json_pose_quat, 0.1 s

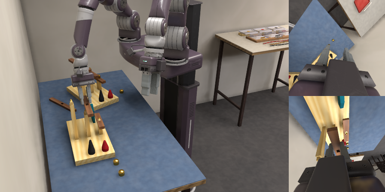R 453 53 200, 9 31 -95, -96 28 0, 23. L 352 394 360, 27 20 -94, 90 31 32, 46. Base. Camera 901 1131 845, -51 -71 -48, -81 58 -1
{"right": {"position": [0.453, 0.053, 0.200], "rotation": [0.131, -0.593, 0.788, 0.098], "gripper": 0.023}, "left": {"position": [0.352, 0.394, 0.360], "rotation": [0.054, 0.566, 0.807, 0.159], "gripper": 0.046}, "base": [0.000, 0.000, 0.000]}

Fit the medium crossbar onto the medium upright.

{"right": {"position": [0.461, 0.050, 0.197], "rotation": [0.134, -0.590, 0.790, 0.101], "gripper": 0.000}, "left": {"position": [0.352, 0.394, 0.361], "rotation": [0.054, 0.566, 0.807, 0.160]}}
